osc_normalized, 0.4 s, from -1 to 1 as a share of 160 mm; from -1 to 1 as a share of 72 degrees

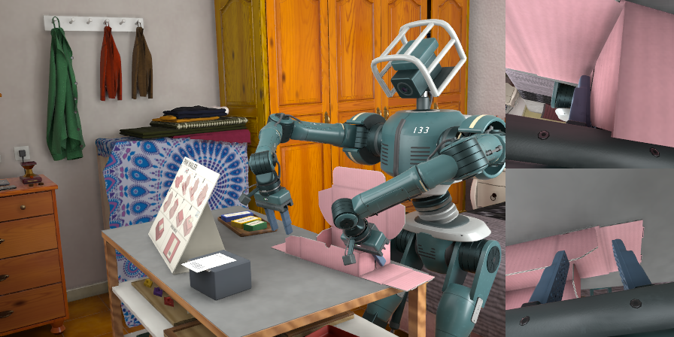R 496 -144 88, -29 -1 -96, 6 -100 -1, 51. L 371 112 23, -66 -4 -75, 6 -100 0, 2. Base. Camera 1399 977 503, -58 -80 -16, -81 59 -5

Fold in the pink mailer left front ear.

[0.262, -0.124, -0.161, -0.001, -0.070, 0.002, 0.07, 0.000, 0.000, 0.000, 0.000, 0.000, 0.000, 1.00, 0.000, 0.000, 0.000]
